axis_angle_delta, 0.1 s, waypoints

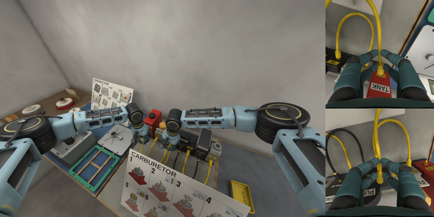R 454 -30 127, 4 6 -100, 57 82 7, 1, tips 19 -8 132, 19 9 132, -19 13 130, -19 -12 131. L 493 117 125, 2 -8 -100, 17 98 -8, 3, tips 19 9 132, 19 -10 132, -19 -11 131, -19 14 131. Base. Camera 139 2 675, 75 1 -66, 1 -100 0

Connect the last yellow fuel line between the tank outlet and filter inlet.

right position: 1.3 3.3 -3.1; rotation: 0.17 -0.10 0.98 3.0; gripper: 0.0; thumb: 0.0 4.0 -3.6; index: 0.0 -5.1 -5.9; middle: 0.0 -4.9 -5.1; ring: 0.0 4.9 -5.3
left position: 2.0 1.1 -3.1; rotation: -0.04 -0.08 -1.00 12.5; gripper: 0.0; thumb: 0.0 -4.2 -3.6; index: 0.0 5.2 -6.0; middle: 0.0 4.9 -5.4; ring: 0.0 -5.0 -5.2
base: 0.0 0.0 0.0
